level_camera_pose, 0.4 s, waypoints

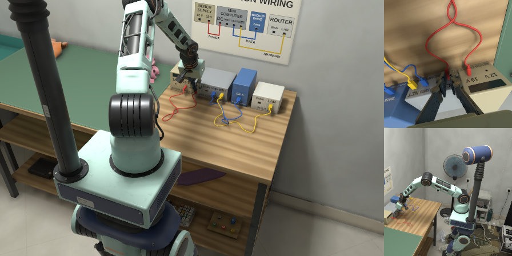R 40 860 1366, 16 91 38, -93 1 36, 10. Base. Camera 917, 1 62 78, 100 -2 0
R510715592516591538407501536010 B500500500

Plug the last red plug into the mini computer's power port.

R511715594516591538407501537000
